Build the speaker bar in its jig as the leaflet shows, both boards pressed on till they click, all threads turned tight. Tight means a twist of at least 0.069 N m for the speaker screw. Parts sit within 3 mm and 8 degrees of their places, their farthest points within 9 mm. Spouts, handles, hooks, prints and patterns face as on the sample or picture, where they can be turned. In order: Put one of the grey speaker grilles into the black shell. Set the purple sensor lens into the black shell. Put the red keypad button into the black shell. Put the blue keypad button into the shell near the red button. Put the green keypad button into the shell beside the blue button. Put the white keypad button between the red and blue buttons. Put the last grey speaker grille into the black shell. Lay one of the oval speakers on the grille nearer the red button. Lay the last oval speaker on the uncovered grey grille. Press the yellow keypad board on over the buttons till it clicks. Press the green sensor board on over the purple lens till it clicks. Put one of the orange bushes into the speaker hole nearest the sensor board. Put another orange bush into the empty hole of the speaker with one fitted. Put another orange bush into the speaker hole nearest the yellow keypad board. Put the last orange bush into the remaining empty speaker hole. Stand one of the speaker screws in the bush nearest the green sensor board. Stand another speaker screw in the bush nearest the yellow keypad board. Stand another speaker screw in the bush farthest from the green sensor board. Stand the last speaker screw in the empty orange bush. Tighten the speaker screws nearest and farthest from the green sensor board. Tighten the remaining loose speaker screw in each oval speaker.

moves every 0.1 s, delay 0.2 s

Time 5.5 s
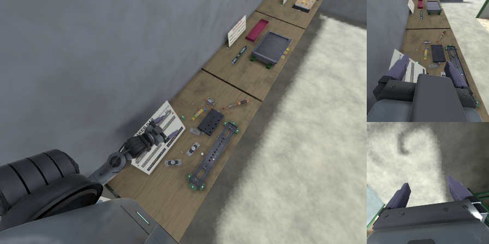C567 R654722138500600500425500566094e600601129 L484661313558546567570514430094e388632212 E537566

R500500500
hold
B501499504
B502498510
B503498517
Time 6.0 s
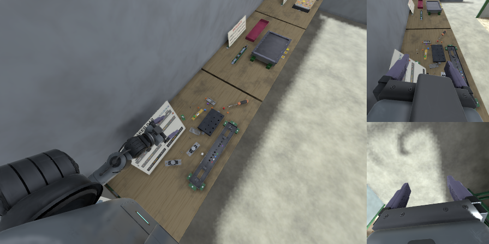C567 R653722138500600500425500566094e600601129 L484661313558546567570515430094e388632212 E537566

B503497524
B504496530
B506494536
B507494542
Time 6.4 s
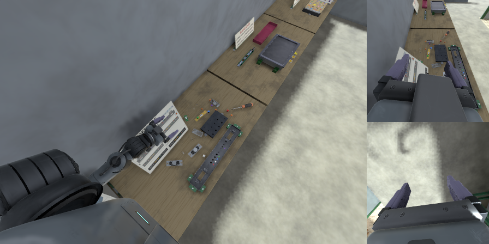C567 R653721144500600500424500565094e599600132 L482661316557546568571515431094e387632214 E537566

B508493549
B509492554
B510491558
B510491563
